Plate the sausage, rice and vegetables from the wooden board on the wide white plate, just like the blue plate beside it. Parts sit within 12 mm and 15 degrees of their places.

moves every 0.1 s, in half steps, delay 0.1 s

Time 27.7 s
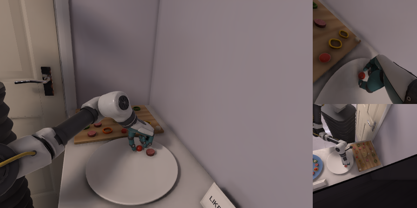C523 R498602382500600500587500550018t515524624i515570626m506543572r490542562l478541557e433561302

Rr500500502
hold
Rr500499501l501499501
hold
Rr500499501
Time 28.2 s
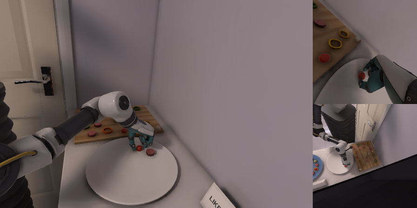C523 R498602382500600500587500550018t515523624i515570626m507543574r490541565l478540559e433562303

R499496501l501499501
R499490501
R498478504
R495452515500494500500
R491432532500488500500t500494500i500506500
R485432561500480500500t500493500i500507500
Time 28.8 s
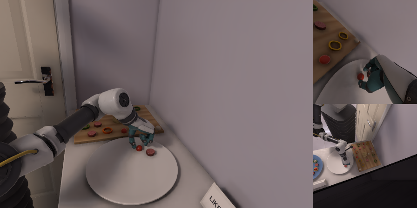C523 R498598383500600500586500551018t515523624i515570626m507543574r490540566l479539560e435561303

R479450588500478500500
R474472609500476500500
R474486615499476499500
R472494616499476499500
